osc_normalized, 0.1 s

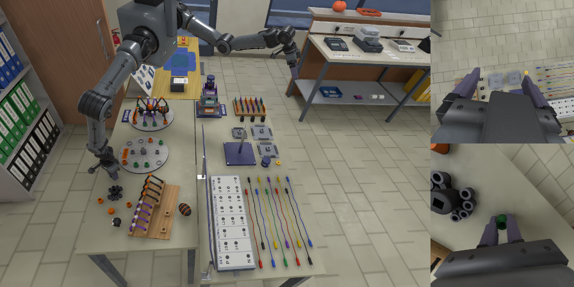R -64 -534 19, 0 0 -100, -94 34 0, 22. L 775 92 521, 50 6 -87, 4 -100 -5, 94. Base. Camera 581 -1140 1133, -11 68 -73, 97 24 8

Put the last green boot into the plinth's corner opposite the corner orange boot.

[-0.002, 0.003, 0.019, 0.000, 0.000, 0.000, 0.99, 0.000, 0.000, 0.000, 0.000, 0.000, 0.000, -1.00, 0.000, 0.000, 0.000]
